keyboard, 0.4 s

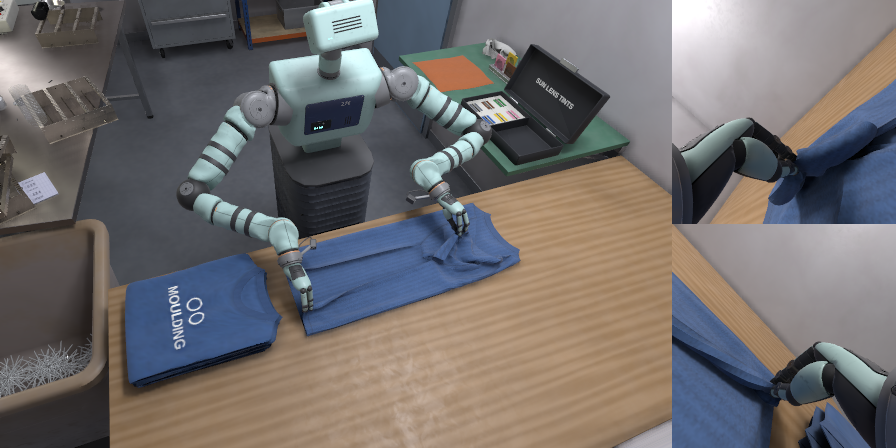R -43 948 542, 17 88 -45, 31 -48 -82, 0, tips 13 34 105, 19 43 106, 3 41 105. L 388 914 779, 34 83 -44, -51 55 66, 0, tips 12 -33 105, 18 -44 106, 3 -41 106. Base. Camera 985, 2 75 66, 100 -3 0

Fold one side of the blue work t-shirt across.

R> a2 f8 w6 k1 L> a4 f20 w13 k1 q2 l2
